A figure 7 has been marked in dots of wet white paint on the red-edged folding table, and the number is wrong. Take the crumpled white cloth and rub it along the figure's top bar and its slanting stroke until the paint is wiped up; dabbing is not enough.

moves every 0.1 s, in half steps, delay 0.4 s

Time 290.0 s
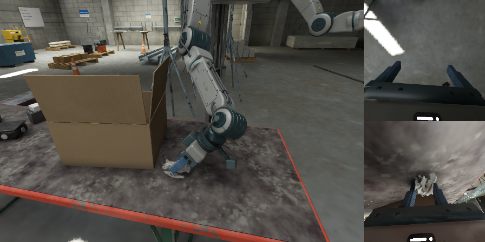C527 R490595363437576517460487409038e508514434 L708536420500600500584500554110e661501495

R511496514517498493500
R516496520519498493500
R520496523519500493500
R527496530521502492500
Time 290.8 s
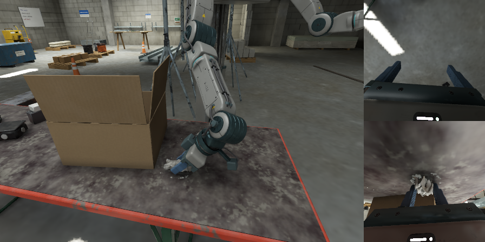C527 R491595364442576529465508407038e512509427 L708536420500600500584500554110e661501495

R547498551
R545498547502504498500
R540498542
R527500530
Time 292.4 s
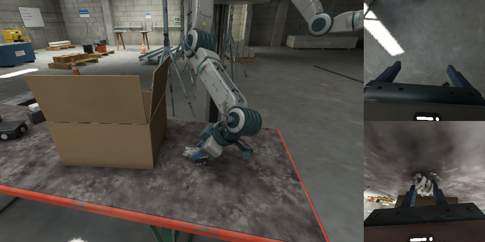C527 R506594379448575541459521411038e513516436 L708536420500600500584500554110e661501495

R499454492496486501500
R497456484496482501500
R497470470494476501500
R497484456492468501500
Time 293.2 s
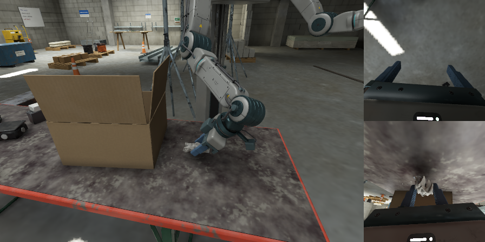C527 R506588377445576534469519407038e510518440 L708536420500600500584500554110e661501495

R501496409488452500500
R502496406488452500500
R503496408487452498500
R503496410487454498500
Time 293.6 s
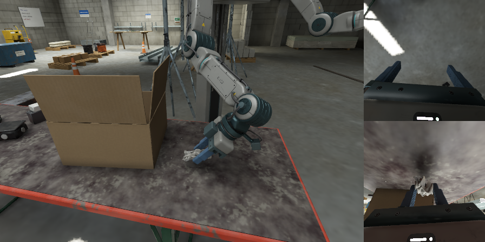C527 R506588365439577517490514402038e513517438 L708536420500600500584500554110e661501495

R503498422488458500500
R504502439490462500500
R503514461490468500500
R502528477492472499500
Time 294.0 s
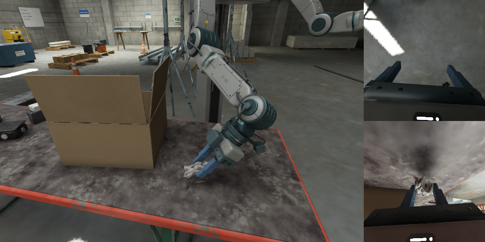C527 R506588349437578496517508402038e516514434 L708536420500600500584500554110e660501495

R501538492
R502536498496488499500
R502524500
R502512502500498500500
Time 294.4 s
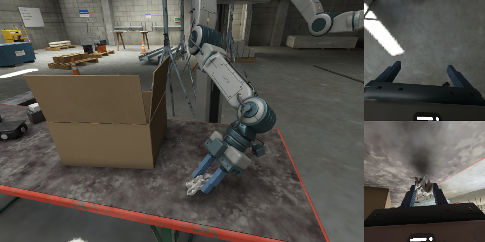C527 R506589337440577478538503408038e517513432 L708536420500600500584500554110e660501495

hold
hold
hold
hold
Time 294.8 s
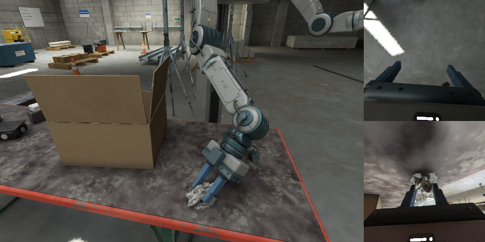C527 R506595336443577470546500411038e518513432 L708536420500600500584500554110e660501495

hold
hold
hold
hold
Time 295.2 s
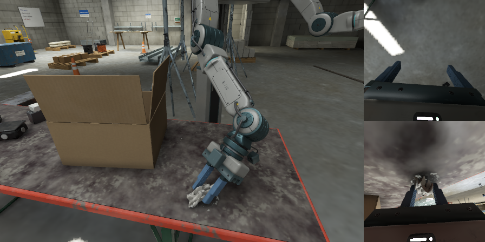C527 R507595336443576471546500411038e519512431 L708536420500600500584500554110e661501495

hold
hold
hold
hold
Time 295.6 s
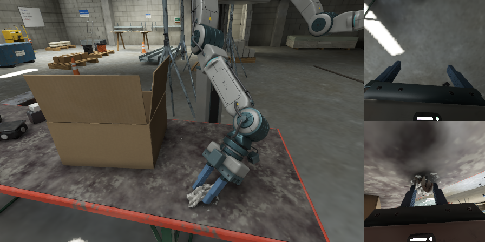C527 R507595336443576471546500411038e519512431 L708536420500600500584500554110e661501495

hold
hold
hold
hold
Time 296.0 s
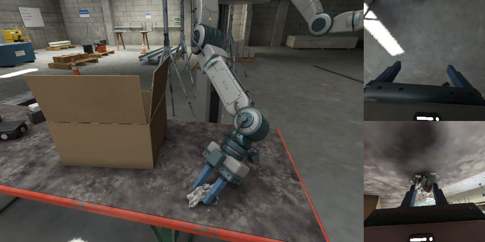C527 R507595336443576471546500411038e519512431 L708536420500600500584500554110e661501495

hold
hold
hold
hold
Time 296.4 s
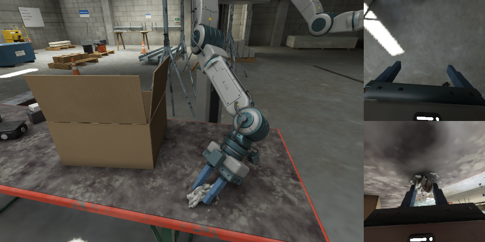C527 R507595336443576471546500411038e519512431 L708536420500600500584500554110e661501495

hold
hold
hold
hold
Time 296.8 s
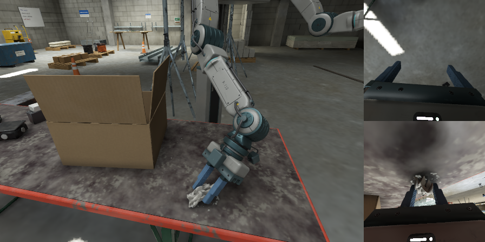C527 R507595336443576471546500411038e519512431 L708536420500600500584500554110e661501495

hold
hold
hold
hold
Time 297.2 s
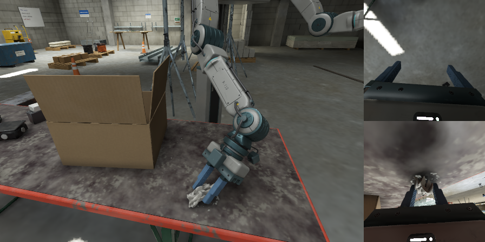C527 R507595336443576471546500411038e519512431 L708536420500600500584500554110e661501495

hold
hold
hold
hold
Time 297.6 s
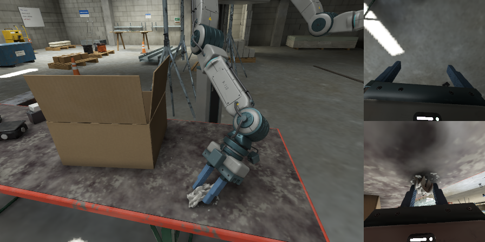C527 R507595336443576471546500411038e519512431 L708536420500600500584500554110e661501495

hold
hold
R499496504500500500540
R498496502500500500540
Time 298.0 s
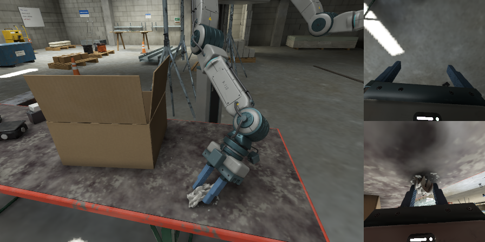C527 R507595336443576471546500411038e519512431 L708536420500600500584500554110e661501495

R498494502500500500540
R498492502500500500540
R498490502500500500540
R503488504500500500533
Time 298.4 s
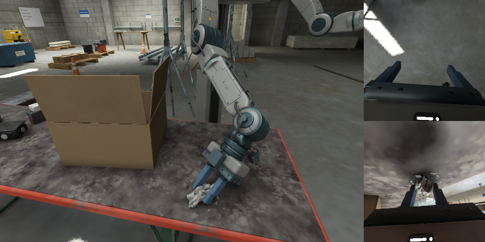C527 R507595336443576471546500411038e519512431 L708536420500600500584500554110e661501495

R516474511
R532454521
R554428531
R567410537
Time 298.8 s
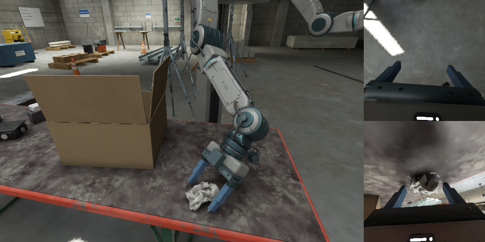C527 R506595336443576471546500411095e518512431 L708536420500600500584500554110e661501495

R565412538
R554426531
R532454521
R516476509
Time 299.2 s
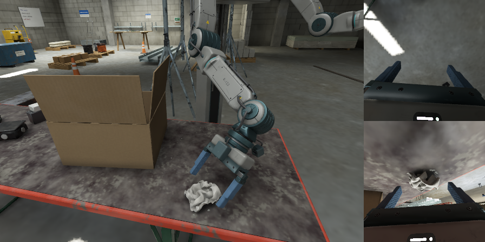C527 R511589338443577471546500411110e516516436 L708536420500600500584499554110e661501495

hold
R500496502
hold
hold
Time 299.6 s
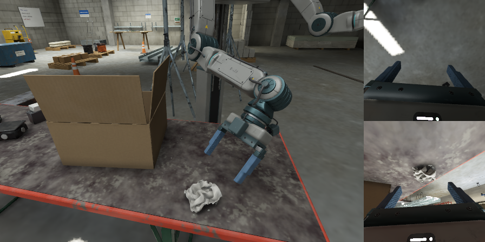C527 R520577343443577470546500411110e516519442 L708536420500600500584500554110e661501495

hold
hold
R500494502
hold
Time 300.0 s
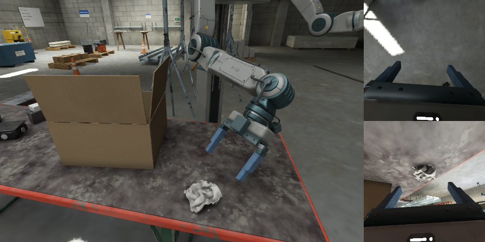C527 R521576343443577471546500411110e517519442 L708536420500600500584500554110e661501495

hold
R501496504
hold
hold
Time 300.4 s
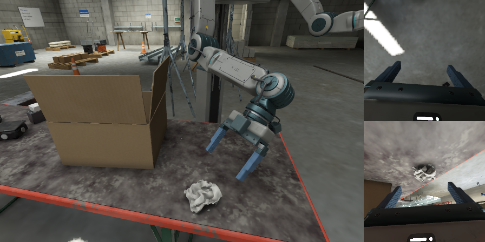C527 R521576343443576471546500411110e517519442 L708536420500600500584500554110e661501495

R500496502
hold
hold
hold
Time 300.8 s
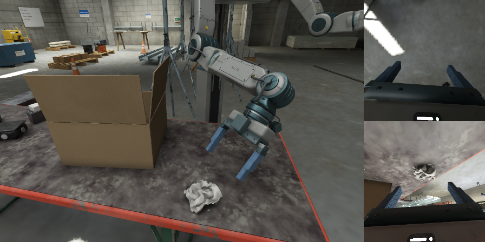C527 R521576343443577471546500411110e517520442 L708536420500600500584500554110e661501495

hold
hold
hold
hold
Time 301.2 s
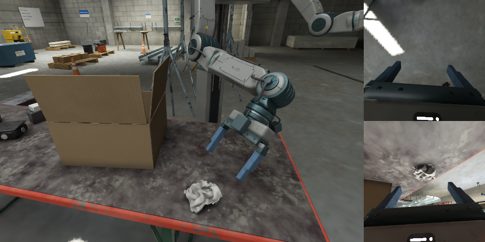C527 R521576343443577471546500411110e517519442 L708536420500600500584500554110e661501495

hold
hold
hold
hold
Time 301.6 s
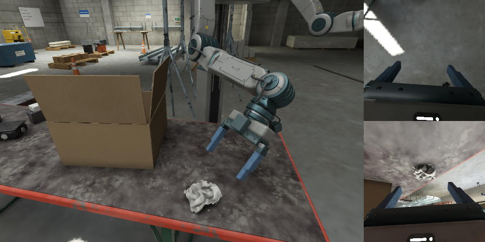C527 R521576343443577471546500411110e517519442 L708536420500600500584500554110e661501495

hold
hold
hold
hold
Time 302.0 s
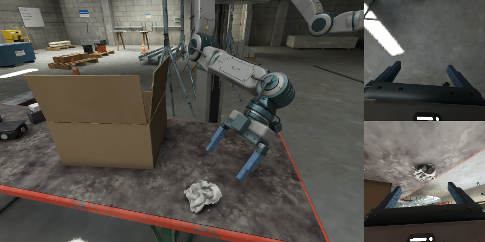C527 R521576343443577471546500411110e517519442 L708536420500600500584500554110e661501495

done
